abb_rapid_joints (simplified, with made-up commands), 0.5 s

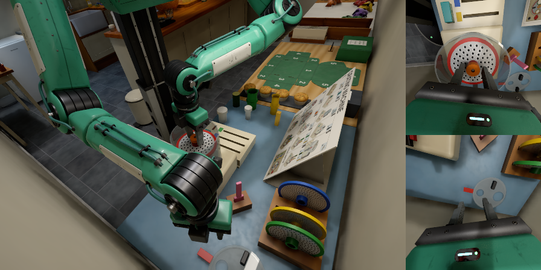R joints 27 14 -25 72 23 -92 65, 622 -226 171, -1 0 -100, 72 70 0, 44. L joints 47 7 -92 94 46 -87 5, 381 -93 205, 0 0 -100, 100 9 0, 42. Torso joints 945. Base. Camera 778 -278 628, -64 34 -69, 58 81 -13
T_ROB_R: MoveAbsJ [27.4,13.8,-25.4,71.7,23.1,-92.2,64.6], v10, fine, tool0;
T_ROB_R: g_MoveTo 43.8;
T_ROB_L: MoveAbsJ [46.5,6.5,-92.0,94.0,46.2,-86.9,4.9], v10, fine, tool0;
T_ROB_L: g_MoveTo 41.7;
Set_torso [944.9];
Set_base [0.0,0.0,0.0];

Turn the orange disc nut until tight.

T_ROB_R: MoveAbsJ [27.4,13.8,-25.4,71.6,23.1,-92.2,64.6], v10, fine, tool0;
T_ROB_L: MoveAbsJ [46.5,6.5,-91.9,93.9,46.5,-86.9,4.8], v10, fine, tool0;
T_ROB_L: g_MoveTo 26.0;
